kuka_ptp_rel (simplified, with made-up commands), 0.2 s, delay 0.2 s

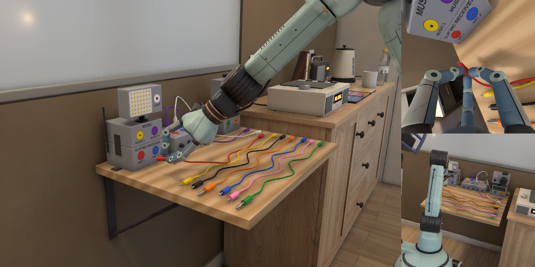R joints -16 6 116 74 5 100, 555 188 60, 62 31 -72, -68 -25 -69, 9, tips 0 -17 146, 9 4 144, -9 4 144. Torso joints 21. Base. Camera 17 776 348, 58 -77 -28, -80 -60 0

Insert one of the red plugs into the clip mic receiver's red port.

PTP_REL {A1 -2.82, A2 1.79, A3 -1.20, A4 5.12, A5 -7.57, A6 2.37}
GRIP(0.0)
